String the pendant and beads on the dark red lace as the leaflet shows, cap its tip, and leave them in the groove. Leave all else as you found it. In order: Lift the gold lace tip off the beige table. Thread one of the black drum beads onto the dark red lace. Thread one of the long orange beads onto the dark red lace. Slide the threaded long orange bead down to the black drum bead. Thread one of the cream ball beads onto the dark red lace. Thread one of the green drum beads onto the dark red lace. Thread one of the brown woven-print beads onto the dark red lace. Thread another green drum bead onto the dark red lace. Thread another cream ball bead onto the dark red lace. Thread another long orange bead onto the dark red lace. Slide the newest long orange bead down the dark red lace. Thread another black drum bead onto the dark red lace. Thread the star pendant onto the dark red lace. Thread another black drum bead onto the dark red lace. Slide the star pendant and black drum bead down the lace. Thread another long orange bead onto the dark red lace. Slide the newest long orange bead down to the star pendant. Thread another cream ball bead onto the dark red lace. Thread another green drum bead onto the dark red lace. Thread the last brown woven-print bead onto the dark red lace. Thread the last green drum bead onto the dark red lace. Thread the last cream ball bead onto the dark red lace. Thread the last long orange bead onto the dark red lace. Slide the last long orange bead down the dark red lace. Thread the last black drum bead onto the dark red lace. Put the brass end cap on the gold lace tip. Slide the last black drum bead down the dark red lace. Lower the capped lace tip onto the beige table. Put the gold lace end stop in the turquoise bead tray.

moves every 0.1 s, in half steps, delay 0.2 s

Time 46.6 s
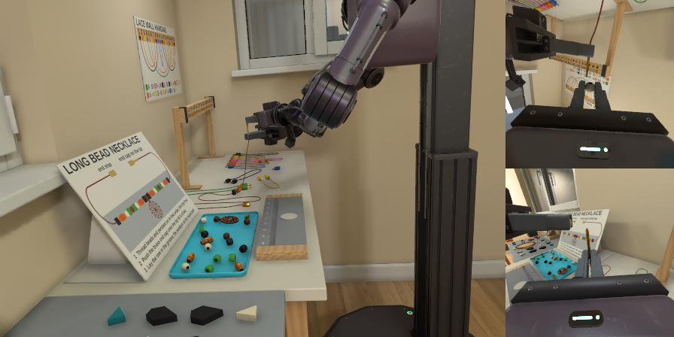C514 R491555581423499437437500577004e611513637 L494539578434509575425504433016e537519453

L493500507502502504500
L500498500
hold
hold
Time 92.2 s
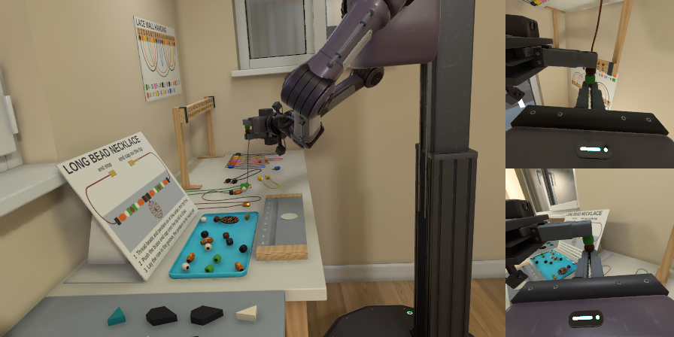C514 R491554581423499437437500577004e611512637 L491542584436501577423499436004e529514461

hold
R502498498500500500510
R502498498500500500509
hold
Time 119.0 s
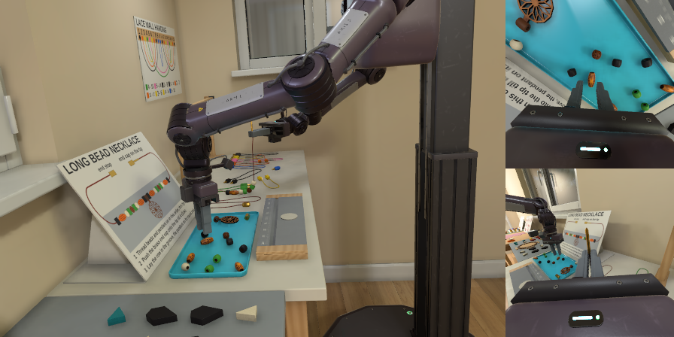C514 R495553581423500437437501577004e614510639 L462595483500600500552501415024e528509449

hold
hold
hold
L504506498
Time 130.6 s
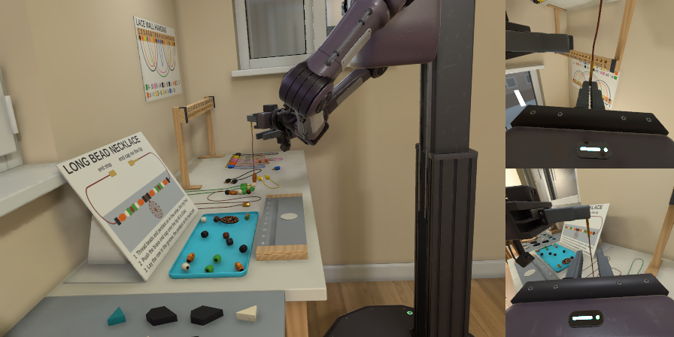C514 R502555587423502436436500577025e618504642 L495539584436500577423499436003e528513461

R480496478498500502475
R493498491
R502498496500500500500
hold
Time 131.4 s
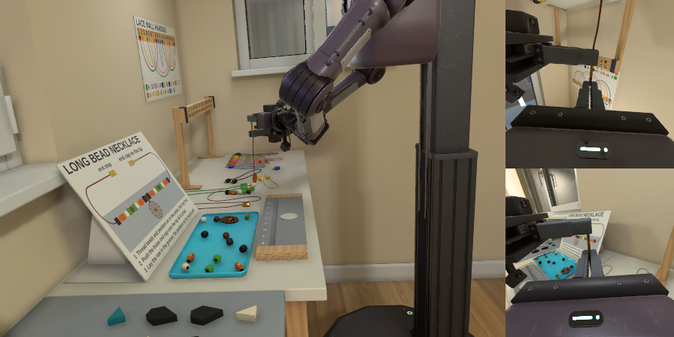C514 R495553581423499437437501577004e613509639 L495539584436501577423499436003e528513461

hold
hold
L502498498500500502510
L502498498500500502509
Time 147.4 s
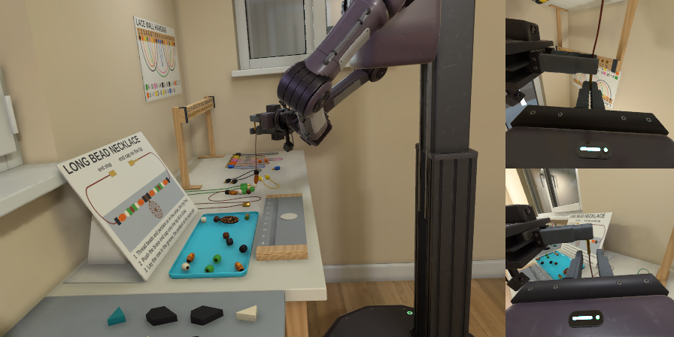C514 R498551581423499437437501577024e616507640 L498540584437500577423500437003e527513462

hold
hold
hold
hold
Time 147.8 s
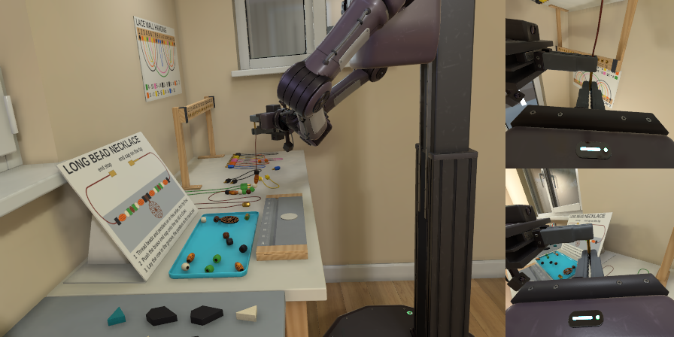C514 R498551581423499437437501577004e616507640 L497540584437500577423500437003e527513462

hold
hold
hold
L502498498500500500510
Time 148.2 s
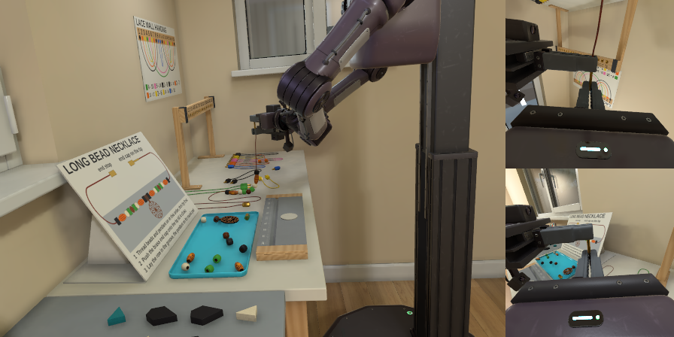C514 R497551581423499437437501577004e616507640 L497540584437500577423500437003e527513462

L502498498500500500509
hold
hold
hold
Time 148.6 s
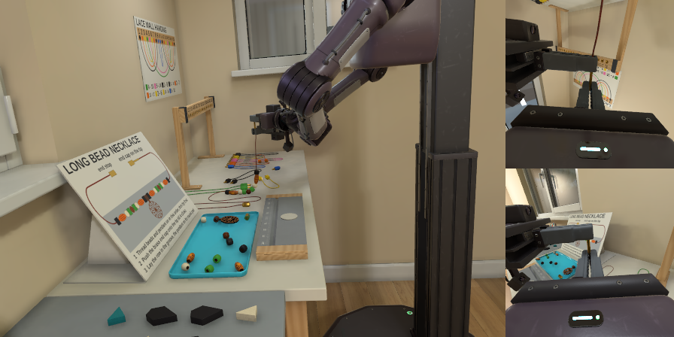C514 R497551581423499437437501577004e616507640 L497540584437500577423500437003e527513462

hold
L505498493502498500540
L511500487502496496540
L516502474503492492540
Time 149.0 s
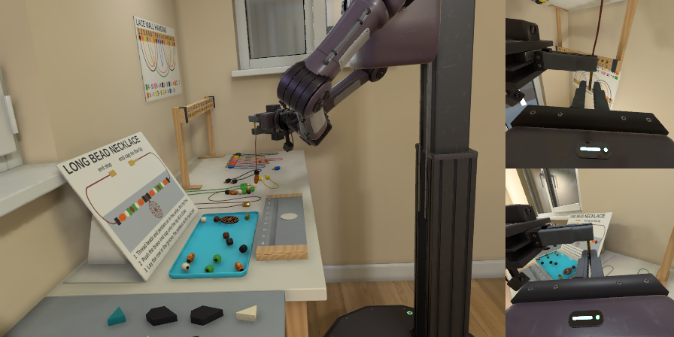C514 R497551581423499437437501577004e616507640 L497539584436500577423500436013e527513462

L520504462505486485540e517514488
L514512454506478479540e523518492
L498522454509472473540e530524495
L483532453511468467540e532526499
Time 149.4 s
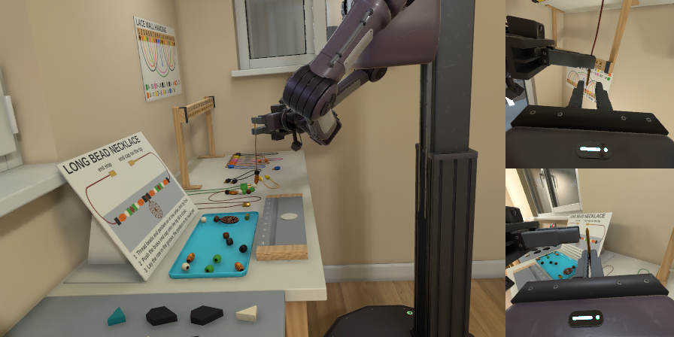C514 R497551581423499437437501577004e616507640 L501541577430504572429509430028e530515460

L475538450511464465530e530526501
L473542448512462463500e530524503
L473544448512462461500e528520503
L473542450512462461500e524516504
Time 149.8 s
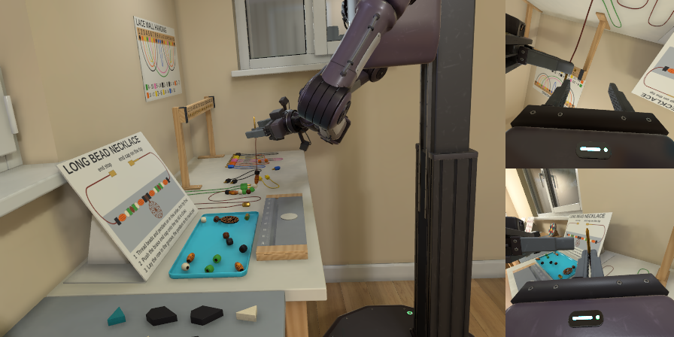C514 R497551581423499437437501577004e616507640 L496548567417519553454530417078e536520459

L473542448512462461500e522514504
L475544448512462461500e520512502
L477546450512462461500e518512502
L479544450512462461500
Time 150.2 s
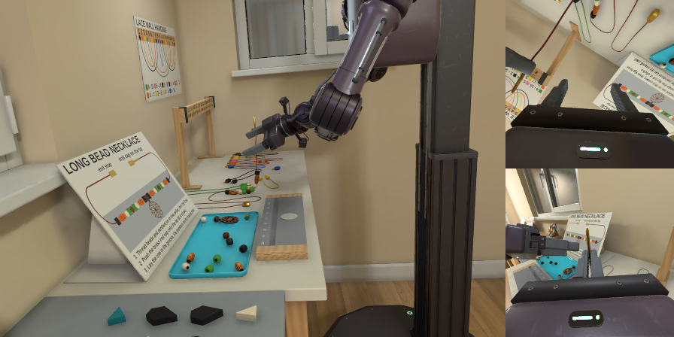C514 R498551581423499437437501577004e616507640 L490558556414542531491547412079e542524459

L479542450510462461500
L479544450510464461500
L481544452512464463500
L481542452512462463500
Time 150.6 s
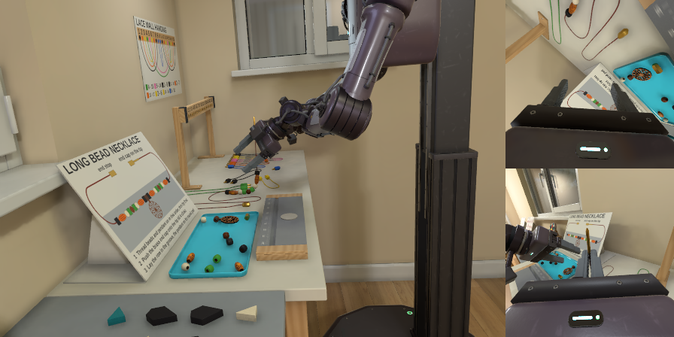C514 R497551581423499437437501577004e616507640 L484569545425565511532551420079e547527459

L481540454512462461500
L483540453512462461500
L483542453512462461500
L483540453512464463500
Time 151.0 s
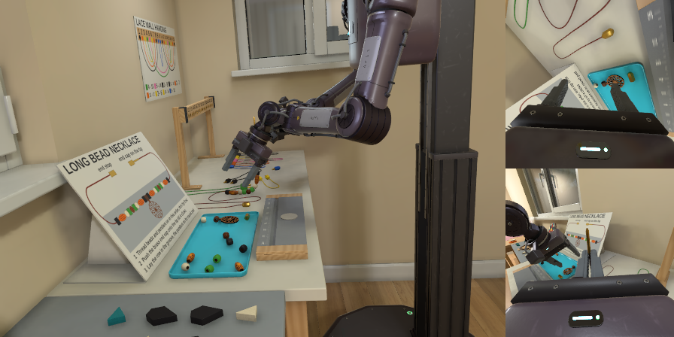C514 R498551581423499437437501577004e616507640 L480579535446584499567542439079e557532463

L483540453512464463500
L484536457510464463500
L486532463511466467500
L489526469509472473500
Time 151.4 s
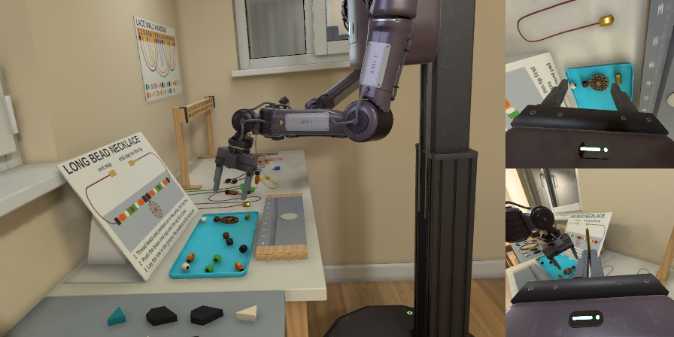C514 R498551581423499437437501577004e616507640 L476588525474597496591523465079e564534477

L494518476506480479500
L494512482505486485500
L494510484503488488500
L497506490503492492500
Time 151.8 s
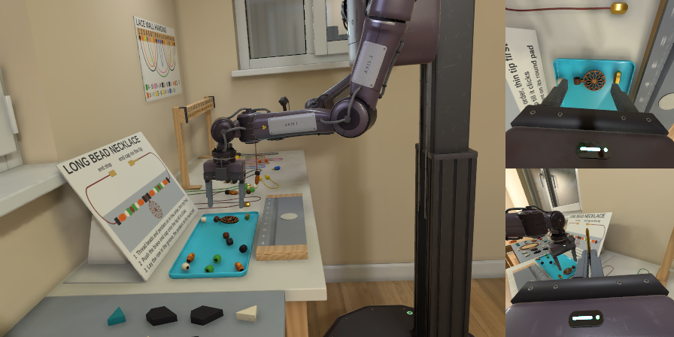C514 R497551581423499437437501577004e616507640 L473594519495600499599505485079e559532486

hold
hold
hold
hold
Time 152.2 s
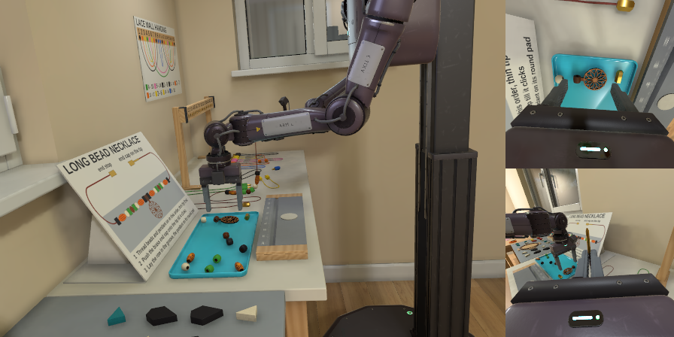C514 R497551581423499437437501577004e616507640 L473595518500600501599500490079e556531489

hold
hold
L504508496498498500500
L503516494
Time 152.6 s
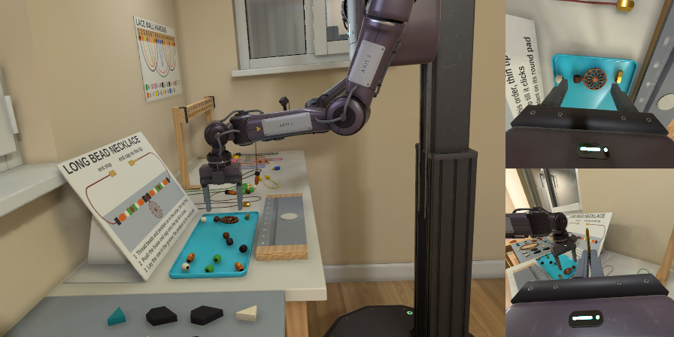C514 R498551581423499437437501577004e616507640 L473595518500600501599500489079e556531489

L503526494e502500500
L504532496e502500498
L502528496e498500500
L502520498e496498502
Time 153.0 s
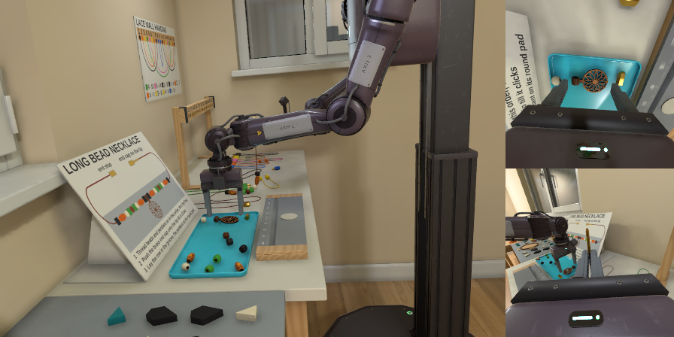C514 R497551581423499437437501577004e616507640 L473600517500600499600500490079e556531489

L502510498
L502502498500498500487
hold
hold
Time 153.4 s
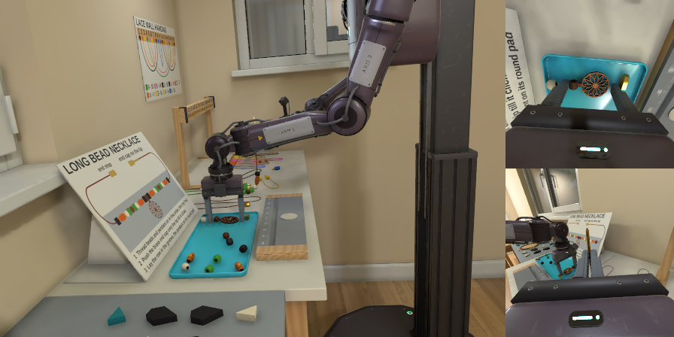C514 R498551581423499437437501577004e616507640 L473604517500600500600500491079e556531489

hold
hold
hold
L502498498
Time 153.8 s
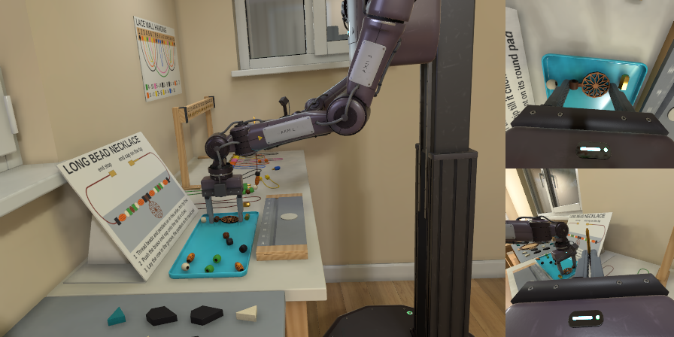C514 R497551581423499437437501577004e616507640 L473604517500600499600500491072e556531489

L502488498500500500493
L502476500500502502504
L502462504501506506500
L503454508499512512500
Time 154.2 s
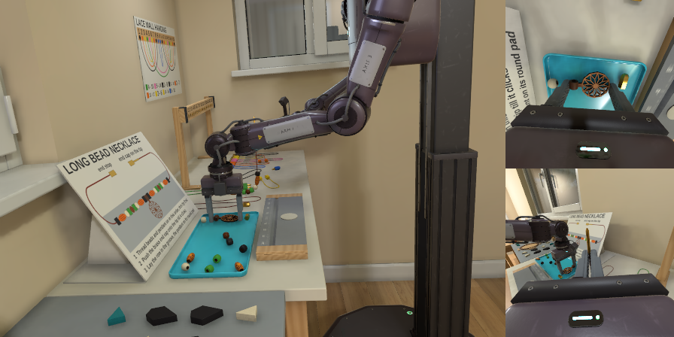C514 R497551581423499437437501577004e616507640 L473602517500600499600500491072e556531488

L504456518500522520500
L504460524501528528500
L505462530501534534500
L505462532499536536500
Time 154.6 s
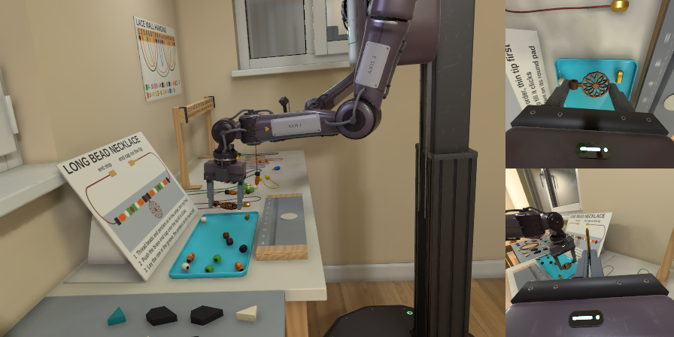C514 R497551581423499437437501577004e616507640 L473593520487599500597512478072e561533484

L505460534500538538500
L505460536500538538500
L505460536500538538500
L505458536502538538500
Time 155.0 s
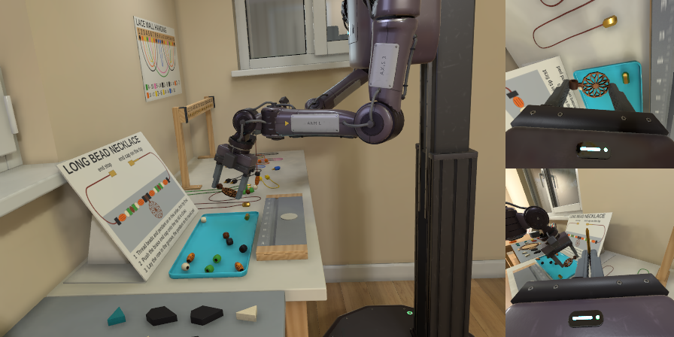C514 R498551581423499437437501577004e616507640 L474584528461592507580538453072e570535476

L508456537502538538500e520498454
L510456537500538538500e511496451
L510456537500538538500e508494455
L510456539502538538500e504492457
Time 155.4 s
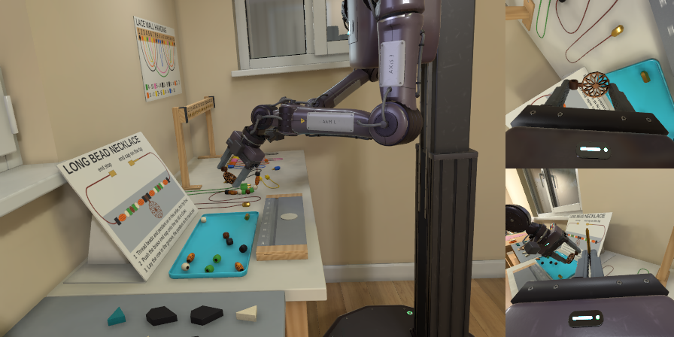C514 R498551581423499437437501577004e616507640 L476575537440577522548557434072e575535466

L512456539502538538500
L514456539500540538500
L516456539500540538500
L514454537502538538500
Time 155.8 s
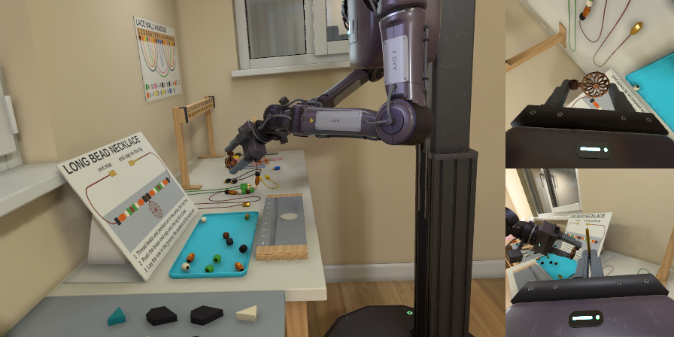C514 R497551581423499437437501577004e616507640 L478565546430558542509565425072e576534456

L516454539502538538500
L516454539500538538500
L518456538500538538500
L518456536502538538500
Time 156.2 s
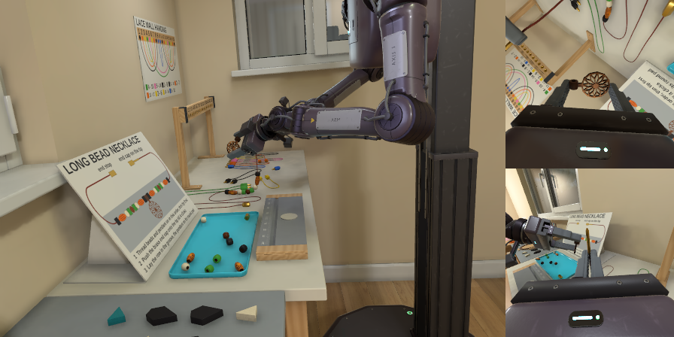C514 R497551581423499437437501577004e616507640 L481555555431537563467562428072e574531448

L520458536501540536500
L522456536500540538500
L522456536500538538500
L522458536500538538500
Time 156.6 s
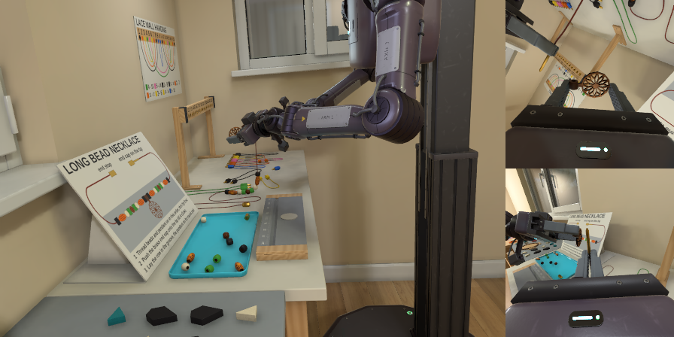C514 R497551581423499437437501577004e616507640 L485546564445518582432547444072e566528444

L521460534499536536500
L519466534499534534500
L517472534501532530500
L513480535501528526500
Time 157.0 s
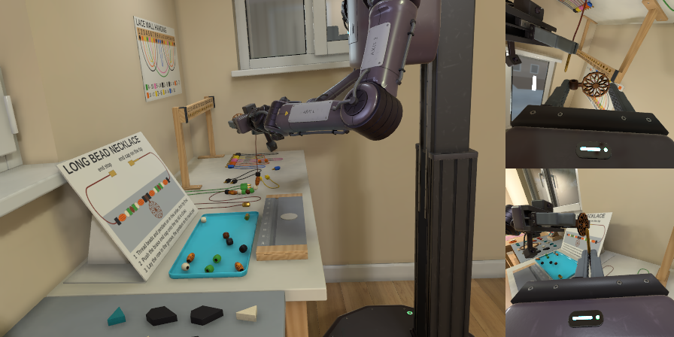C514 R497551581423499437437501577004e616507640 L489537572467506594409523467072e556525443

L509490535500522522500
L505496536500518518500
L505500528499514512500
L502500516499508508500
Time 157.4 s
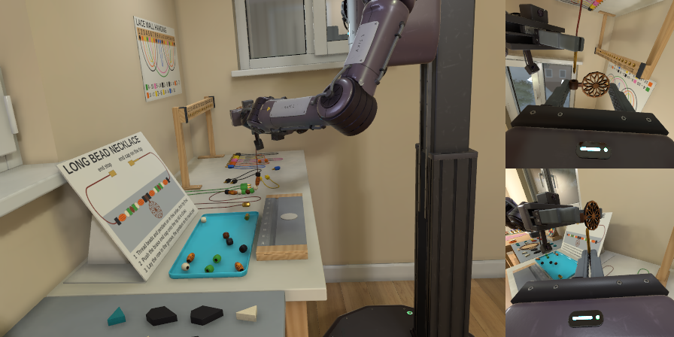C514 R497551581423499437437501577004e616507640 L492534580486501599401505486072e545522448

hold
hold
L502498498
hold
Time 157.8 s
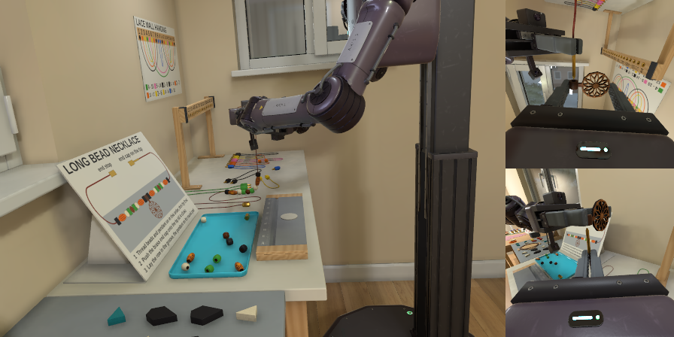C514 R497551581423499437437501577004e616507640 L492534584491501600400500491072e541521452

hold
hold
hold
hold
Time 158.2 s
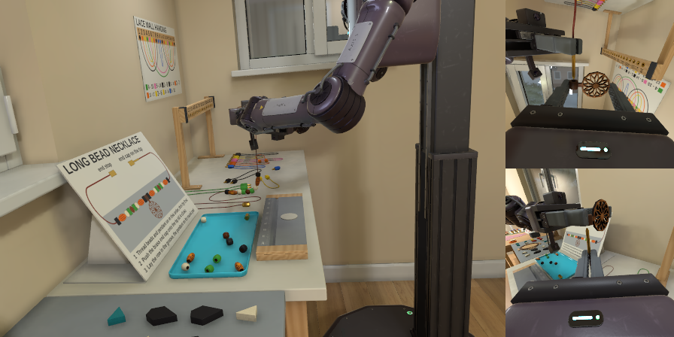C514 R497551581423499437437501577004e616507640 L492534584491501600400500491072e541521452

hold
L501502494
L501506494
L503510494
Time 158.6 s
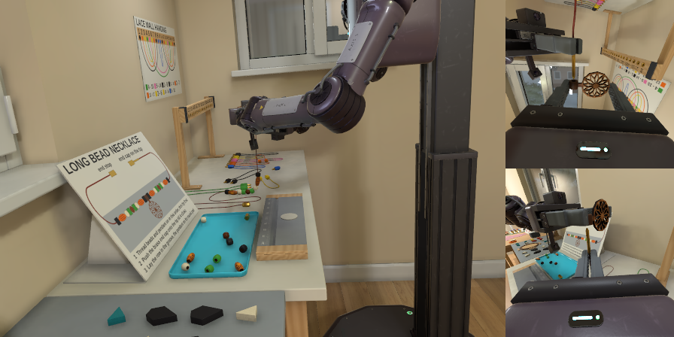C514 R497551581423499437437501577004e616507640 L492534584491501600400500491072e541521452

L504512496
L502512498
L502510498
L502504498
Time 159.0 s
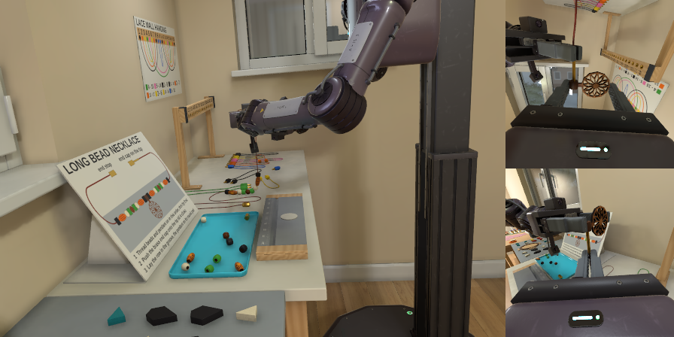C514 R497551581423499437437501577004e616507640 L492537583491501600400500491072e542521452

hold
hold
L502506498
L502514498
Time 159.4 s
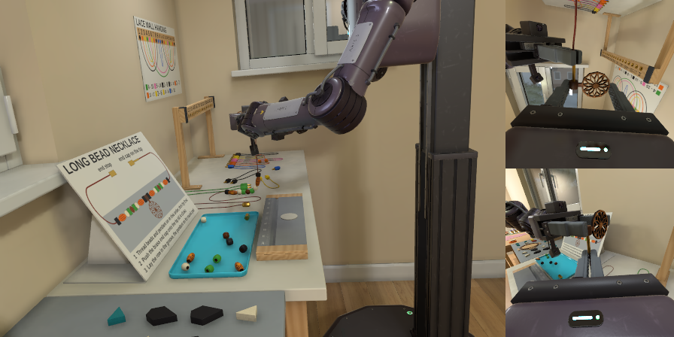C514 R497551581423499437437501577004e616507640 L492538583491501600400500491072e542522452

L502520498
L502524498
L504522498
L502516498
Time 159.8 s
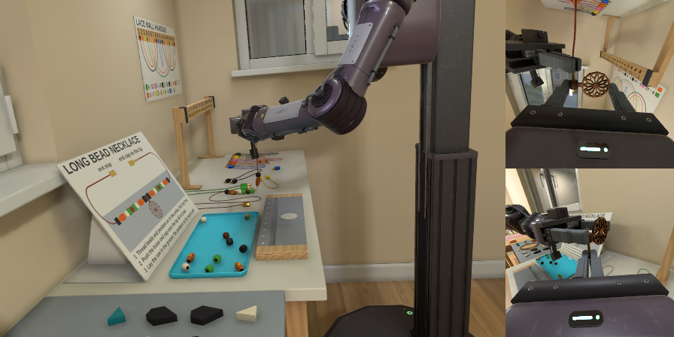C514 R497551581423499437437501577004e616507640 L491542583491501600400500491072e542522453

L502506498
L502502498500500500510
L502500498500500500508
hold
